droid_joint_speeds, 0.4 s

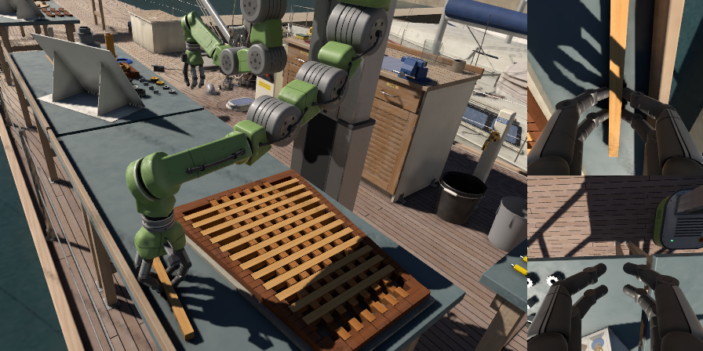R joints 85 -12 74 50 123 144 -52, 120 -623 84, 0 0 -100, 0 100 0, 23, tips 18 -19 146, 18 19 146, -18 19 146, -18 -19 146. L joints 10 43 18 31 143 112 -51, 656 299 19, -1 0 -100, 100 -8 -1, 14, tips 18 16 147, 18 -15 147, -18 -15 147, -18 15 147. Torso joints 736. Base. Camera 849 850 633, -53 -67 -52, -81 58 7

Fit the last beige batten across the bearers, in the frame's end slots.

[0.00, 0.00, 0.00, 0.00, 0.00, 0.00, 0.00, 0.82, 0.000, 0.000, 0.000, 0.000, 0.000, 0.000, 0.000, 0.000, 0.000, 0.000, 0.000, 0.000, 0.00, -0.07, 0.18, 0.04, -0.11, 0.21, -0.11, 1.00, 0.001, -0.043, -0.028, 0.000, 0.055, -0.041, 0.000, 0.057, -0.043, 0.000, -0.059, -0.043, 0.000, 0.000, 0.000, 0.000]
